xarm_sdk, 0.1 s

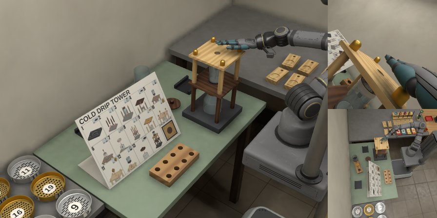R 428 -136 311, 45 31 -84, 75 37 54, 24, tips 47 87 62, 22 120 82, 4 127 89. Base. Camera -259 1199 1237, 48 -61 -63, -79 -61 -1
arm.set_servo_cartesian([428.5, -136.1, 310.7, 147.2, -3.9, 118.9])
arm.set_gripper_position(248)
arm.move_thumb(46.9, 87.3, 62.5)
arm.move_index(22.4, 120.1, 81.7)
arm.move_middle(3.7, 126.7, 88.5)
base.move(0.0, 0.0, 0.0)

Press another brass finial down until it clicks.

arm.set_servo_cartesian([429.1, -136.5, 298.6, 147.3, -3.9, 118.8])
arm.set_gripper_position(252)
arm.move_thumb(47.0, 87.6, 62.5)
arm.move_index(22.3, 119.4, 82.5)
arm.move_middle(3.7, 129.5, 84.4)
base.move(0.0, 0.1, 0.0)
